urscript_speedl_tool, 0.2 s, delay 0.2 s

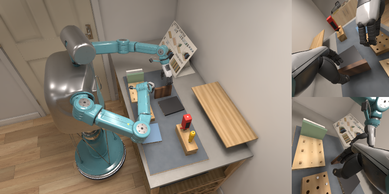R 20 1072 904, -2 99 10, 50 -8 86, 29, tips 15 25 124, 21 69 125, 4 70 125. L 138 1055 1004, -8 100 4, -54 -8 84, 47, tips 15 -13 125, 21 -76 126, 4 -76 125. Base. Camera 1219, 0 78 63, 100 0 0

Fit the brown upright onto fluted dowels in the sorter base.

speedl(in_tool([0.000, 0.000, 0.000, 0.00, 0.00, 0.00]), a=5) # right
rq_move(175) # right
set_thumb([-0.004, -0.037, 0.009]) # right
set_index([0.000, 0.027, 0.009]) # right
set_middle([-0.001, 0.013, 0.004]) # right
speedl(in_tool([0.027, -0.018, 0.026, 0.13, -0.07, 0.45]), a=5) # left
rq_move(141) # left
set_thumb([0.003, -0.009, -0.002]) # left
set_index([0.000, 0.001, -0.002]) # left
set_middle([0.000, 0.003, -0.002]) # left
set_base([0.000, 0.000, 0.00])
